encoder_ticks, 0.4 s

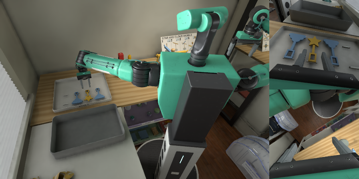R joints 132 71 -76 136 -38 113 -101, 260 -296 468, 0 -1 -100, 0 100 -1, 110. L joints 81 66 -128 48 118 -114 -4, 342 698 63, -79 -34 -50, -40 92 0, 46. Torso joints 635. Base. Camera -594 240 890, 75 5 -66, 9 -100 2
3548,2855,1186,3598,1612,3337,893,110,2972,2805,587,2596,3393,751,2004,46,635,0,0,2048

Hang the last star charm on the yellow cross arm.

3542,2860,1183,3608,1604,3330,891,110,2946,2793,585,2583,3407,769,1996,46,641,0,0,2048
